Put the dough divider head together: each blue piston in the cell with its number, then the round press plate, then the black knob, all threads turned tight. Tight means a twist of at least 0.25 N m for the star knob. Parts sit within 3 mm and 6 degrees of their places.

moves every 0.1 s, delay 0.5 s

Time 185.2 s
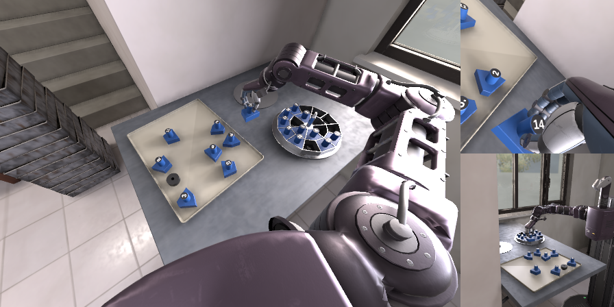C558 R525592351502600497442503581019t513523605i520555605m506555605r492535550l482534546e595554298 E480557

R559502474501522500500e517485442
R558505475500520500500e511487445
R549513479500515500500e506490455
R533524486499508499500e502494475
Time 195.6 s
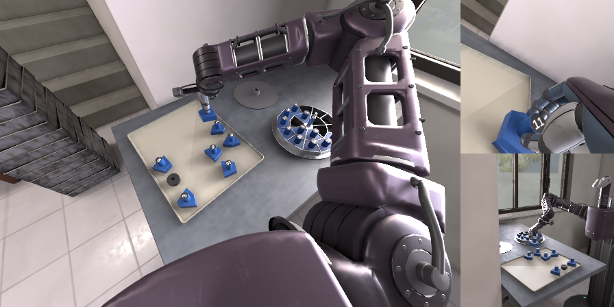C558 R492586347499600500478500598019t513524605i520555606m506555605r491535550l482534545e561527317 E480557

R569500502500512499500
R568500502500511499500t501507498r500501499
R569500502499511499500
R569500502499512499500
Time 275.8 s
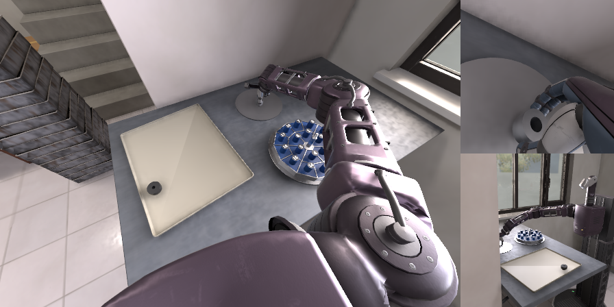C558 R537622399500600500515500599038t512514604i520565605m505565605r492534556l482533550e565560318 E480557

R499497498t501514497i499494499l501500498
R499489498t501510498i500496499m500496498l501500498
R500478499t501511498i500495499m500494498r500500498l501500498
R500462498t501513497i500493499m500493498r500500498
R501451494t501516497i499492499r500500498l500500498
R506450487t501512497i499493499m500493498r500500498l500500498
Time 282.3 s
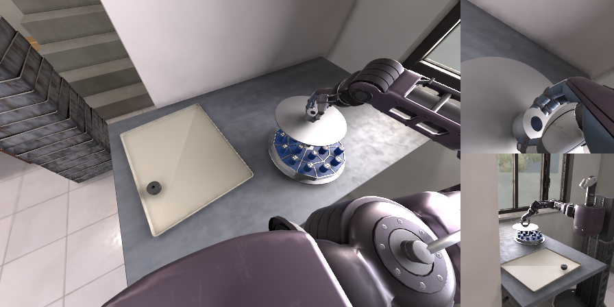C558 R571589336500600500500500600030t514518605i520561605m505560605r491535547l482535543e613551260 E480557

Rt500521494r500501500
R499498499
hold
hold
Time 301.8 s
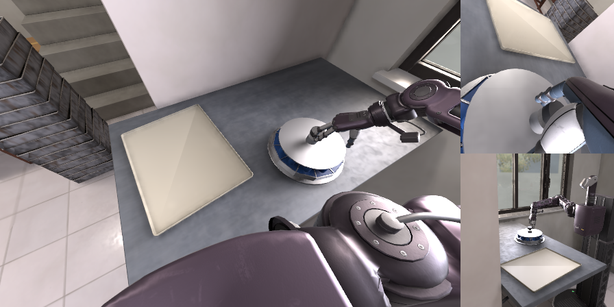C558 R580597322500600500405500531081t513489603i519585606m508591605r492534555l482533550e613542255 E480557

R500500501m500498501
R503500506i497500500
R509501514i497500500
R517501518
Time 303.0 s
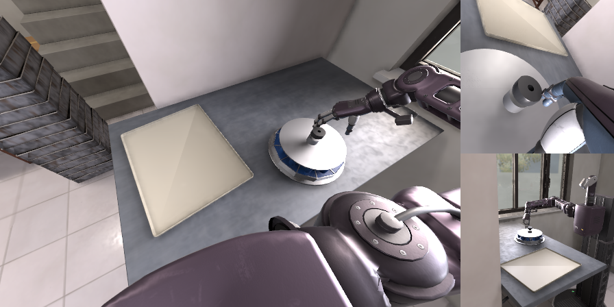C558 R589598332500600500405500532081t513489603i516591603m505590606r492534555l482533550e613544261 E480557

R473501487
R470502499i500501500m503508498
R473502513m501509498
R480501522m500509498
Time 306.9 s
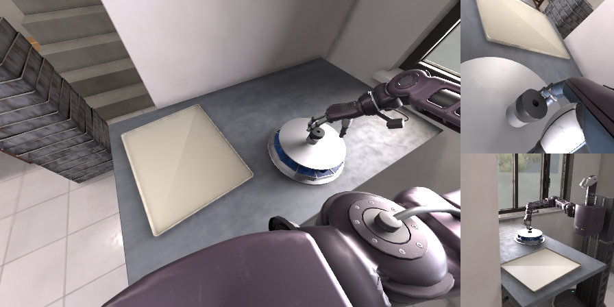C558 R585598332500600500405500532081t513489603i520595601m505590605r492534555l482533550e613544262 E480557

R496499470i501500500
R485500474i501503499
R474500482i501504499
R468500492e500499495
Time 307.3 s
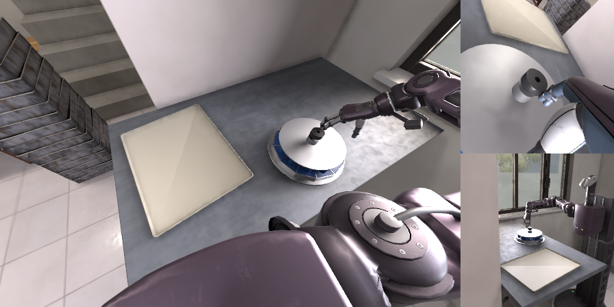C558 R593599327500600500405500532081t513489603i519587605m505589605r492534555l482533550e613543258 E480557

R468500507e500504510
R472500519
R483500527
R492500530
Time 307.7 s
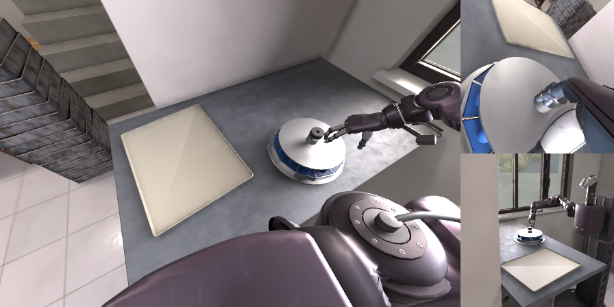C558 R588598317500600500405500532081t513489603i520588605m505589605r492534555l482533550e613539248 E480557

R498500520
R499499508
hold
hold
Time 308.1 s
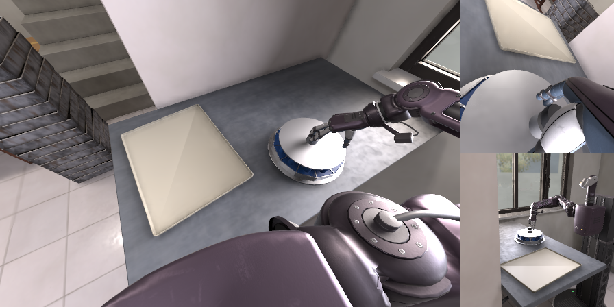C558 R578598323500600500405500532081t513489603i520589604m505589605r492534555l482533550e613541255 E480557

hold
R495500501500495500500t500517501i500488501m500487500
R491500502500491500500
R489500504500489500500t500514500i500488500m500487500
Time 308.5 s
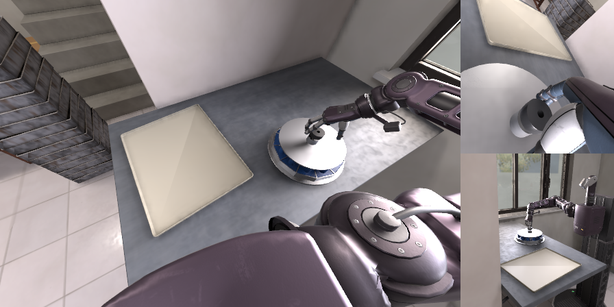C558 R578598328500600500405500532081t513489603i520589604m505589605r492534555l482533550e613543260 E480557

R490500504500488500500i500490500m500489501
R493499502500488500500t500505500i500496500m500495500
R496499500500488500500i500496500m500496500
R499500500500488500500t500506500i500500499m500499500
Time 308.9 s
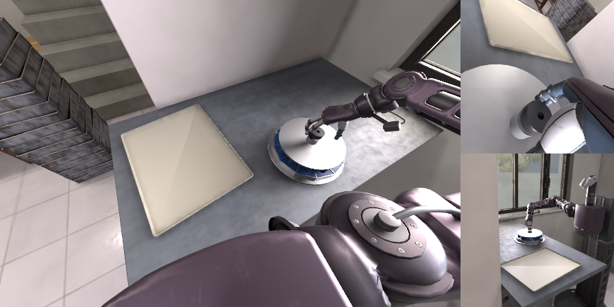C558 R576598328500600500403500526064t513502605i520579606m505579605r492534555l482533550e612543262 E480557

R499500500500488500500t500508500i500498500m500498500r500500498l500500498
R499500500500488499500t500499500i500498500m500499500r499500500l500500501
R499500500500488499500r500500501l500500501
R498500500500488500500t499496500i500499500
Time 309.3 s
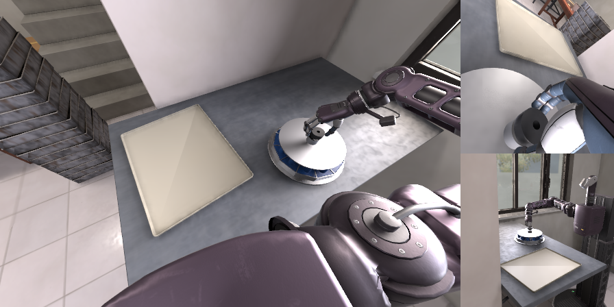C558 R574598329500600500400500510048t513509604i520571606m505570605r492534555l482533550e611545266 E480557

R499499500500489500500t499498500
R499499500500493500500
Rt500501500
hold
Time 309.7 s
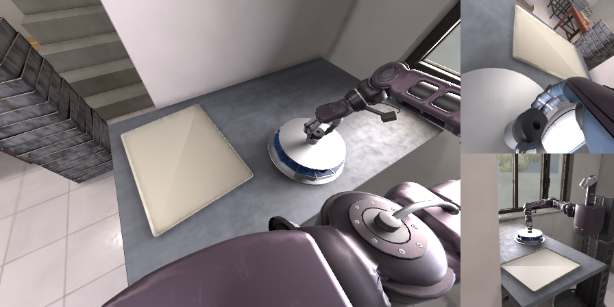C558 R574598329500600500400500490045t513511604i520568605m505569605r492534555l482533550e610547270 E480557

Rt500505500i500495500m500495500
Rt500505500
Rt500505500i500495500m500495500
Rt500499500i500499500m500495500
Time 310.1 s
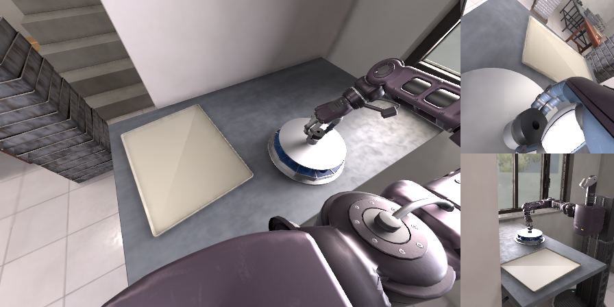C558 R574598329500600500402500482046t513510604i520568605m505569605r492534556l482533550e610547273 E480557

Rt500504500i500498500m500498500r500500499
Rt501508499i500497499m500498499r500500497l500500498
R500500500500503500500l501500498
R499500499500518500500i499496500m500497499r500500497l501500498
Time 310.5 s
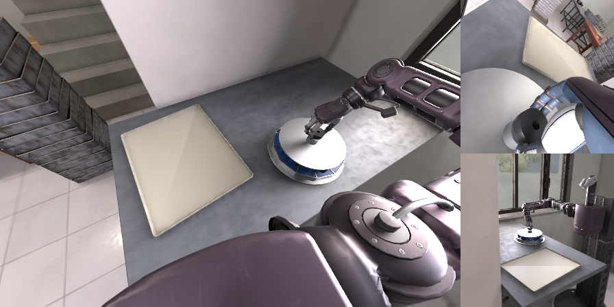C558 R574598329500600500402500482040t512512605i520564605m505564606r492534556l482533550e610547273 E480557

R499500499500534500500m500496499l501500498
R499499499500543500500r500500498l500500498
R499500499500545500500r500500498l500500498
R499500500500545500500e505487468
R499500500500545500500
R499500499500544500500
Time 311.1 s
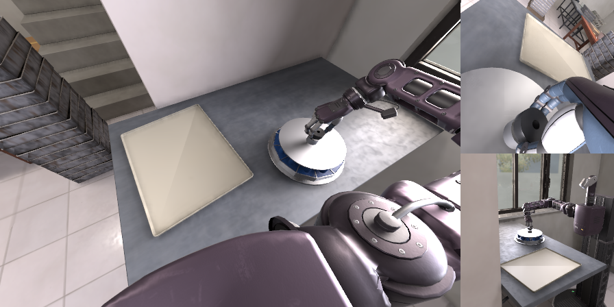C558 R574598329500600500400500498038t512513604i520564605m505564605r492534552l483533548e611545267 E480557

R499500499500542500500i500496499r499501499l500501499
R499500499500541500500e497482492
R499500499500539500500e499496496
R499499500501532500500
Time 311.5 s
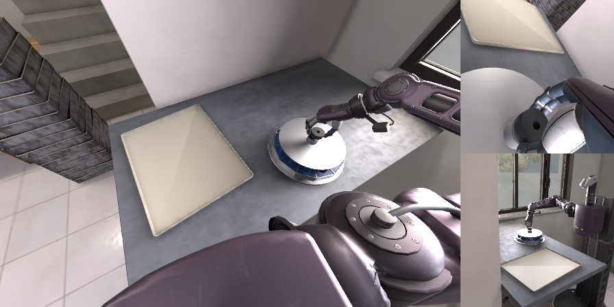C558 R574599330500600499422501563038t512513604i520564606m505564605r492534550l482533546e613540256 E480557

hold
R500500500501506499500t504506500m499494499r500501499
R500500500
hold
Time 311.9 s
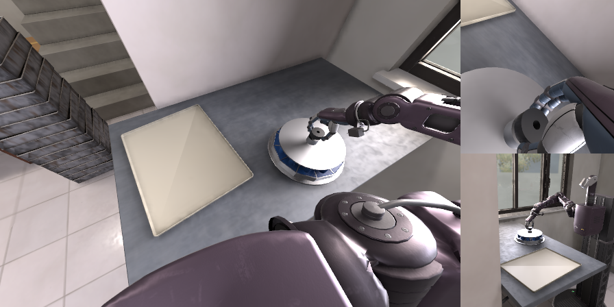C558 R574599329500600499461501592038t511514604i520564605m506565605r491534549l482534545e612533252 E480557

R500499500500501500500t504510499i498495500m500493499
R500499500500504500500t504521495i498490498m500488497r500500501
R500500500500510500500t505532489i498483496m499482494r500501500
R500500500500519500500t505534488i498482495m499481493r500501499l500501499
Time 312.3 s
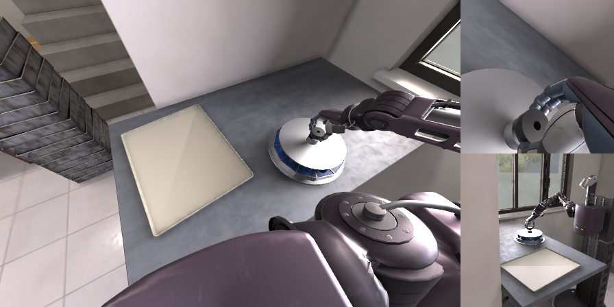C558 R574598329500600500482500598038t512514604i521564605m505565605r491535549l482534545e613534252 E480557

R500500500500527500500t506535487i497481495m499479493
R500500500500531499500r500500498l500501499
R501500500500532499500l500500499
R502500500500532500500t512535487m498478492
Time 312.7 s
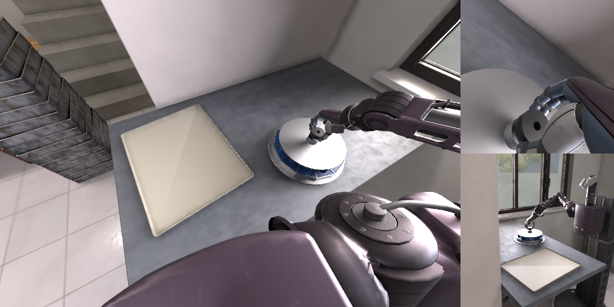C558 R574598329500600500485500599036t512515604i520563605m506565605r492535549l482534545e613535252 E480557

R503500499499531500500
R503500499499521499500t517536487r500501500
R503500498499511499500t520536486
R503499498
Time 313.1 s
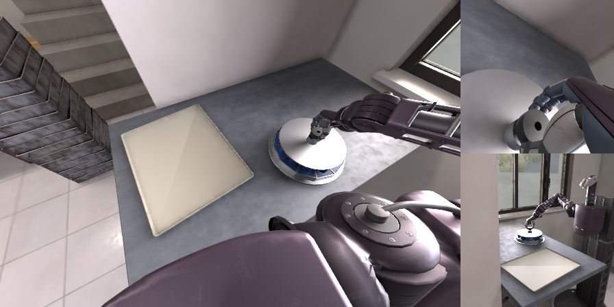C558 R574598329500600500520500598035t506516604i521561605m507565606r492536547l482535544e613538257 E480557

Rt522536486
Rt523536485
Rt513520496i497492498m498488497e500495500
Rt499500500i500499500m500499500
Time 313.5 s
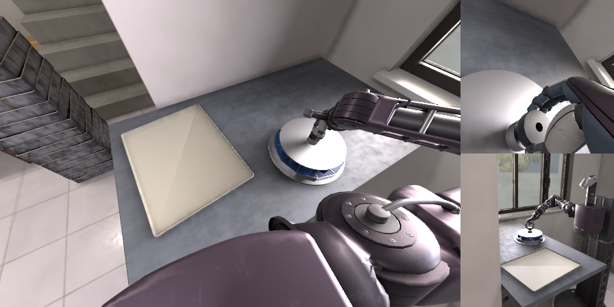C558 R574598330500600500551500586033t503516603i523560605m507565606r492536547l481535543e612542264 E480557

Rt499498500i500502500m500502500
Rt499496500i499504500m501504500
Rt502490499i499509499m500510499r500500501l500500501
R498500499t506492500i498510500m499506500r500498505l500500503
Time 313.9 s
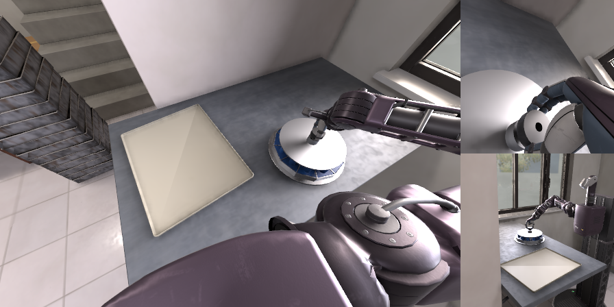C558 R574598330500600500551500586034t504516604i523560605m507565606r492536547l481535543e612541264 E480557

Rt507496501i497506500m498501500r500499503l500499503
Rt506501501i497501500r500498505l501498505
Rm499498500r500499504l501498503
Rt502502500r500499504l501499502
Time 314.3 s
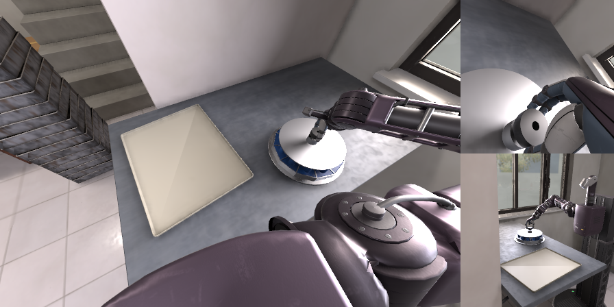C558 R574598330500600500553500585041t503512604i523564605m507568606r492536547l481535543e611540264 E480557

R499494500t502501500l500500502e500491498
R499486500t501501500e499487497
R499474499l500500501e499484494
R499462500e498481493
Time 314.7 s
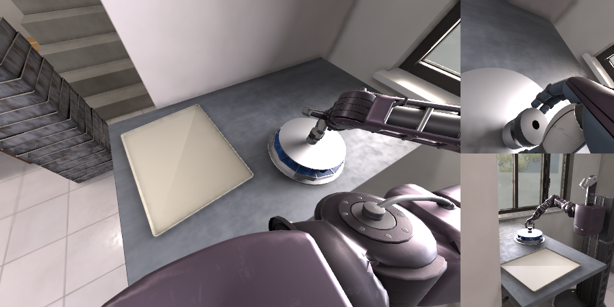C558 R574598329500600500553500585052t510507604i520571605m505571606r492534552l482533548e612541264 E480557

R499459500e497477492
R498465500e497477492
R498474500e497483494
R499484500e497487496
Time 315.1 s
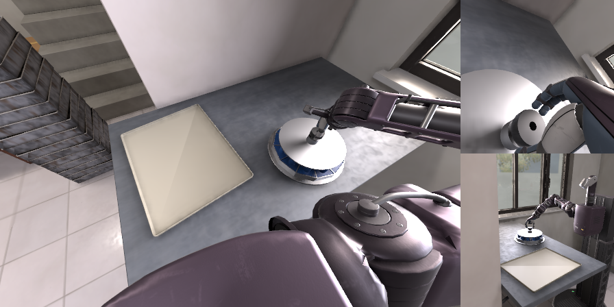C558 R574593329500600500553500585050t512508604i520571605m505571606r492534555l482533550e611536263 E480557

R499492500
R499497500
hold
hold
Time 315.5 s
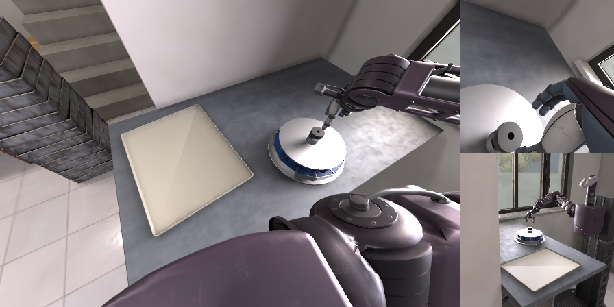C558 R574580329500600500553500585050t512508604i520571605m505571606r492534555l482533550e610528261 E480557

hold
hold
hold
hold
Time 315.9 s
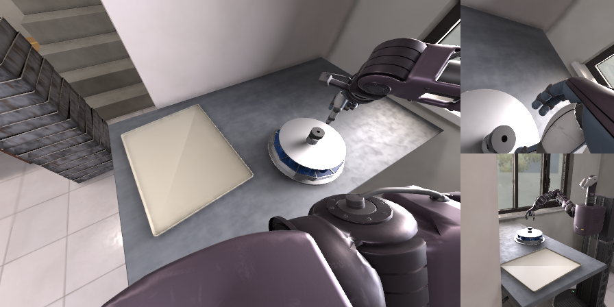C558 R574577329500600500553500585050t512508604i520571605m505571606r492534555l482533550e609527261 E480557

hold
hold
hold
hold
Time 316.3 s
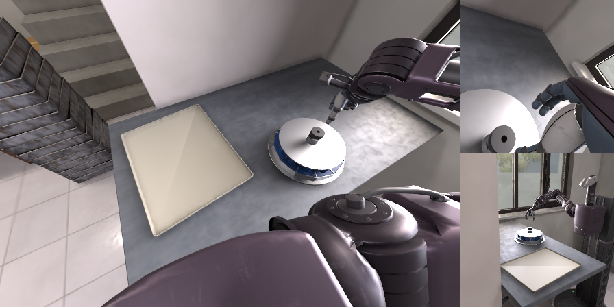C558 R574577329500600500553500585050t512508604i520571605m505571606r492534555l482533550e609527261 E480557

hold
hold
hold
hold
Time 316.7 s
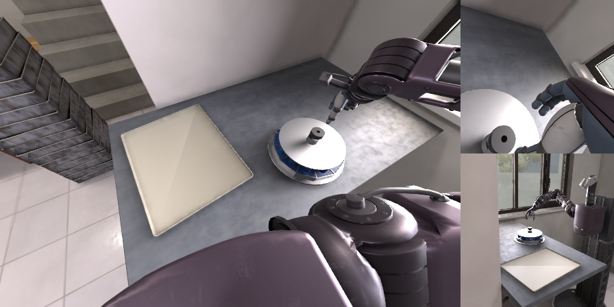C558 R574577329500600500553500585050t512508604i520571605m505571606r492534555l482533550e609527261 E480557

done
